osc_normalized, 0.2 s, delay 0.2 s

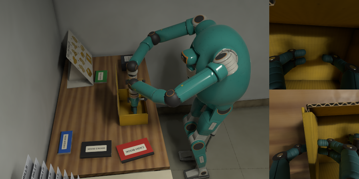R 496 -40 27, 1 4 -100, 1 100 4, 13, tips 0 -15 129, 12 15 129, -12 15 129. L 498 114 3, 1 3 -100, 0 100 3, 38, tips 0 27 129, 12 -27 131, -12 -28 131. Base. Camera 567 1420 1238, -5 -78 -62, -100 8 -3

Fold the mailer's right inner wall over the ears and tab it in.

[0.000, 0.000, 0.000, 0.000, 0.000, 0.000, 1.00, 0.000, 0.024, -0.005, 0.000, -0.013, 0.005, 0.000, -0.007, 0.006, 0.000, 0.000, 0.000, 0.000, 0.000, 0.000, 0.20, 0.000, 0.000, 0.000, 0.000, 0.000, 0.000, 0.000, 0.011, 0.000, 0.000, 0.000, 0.000]
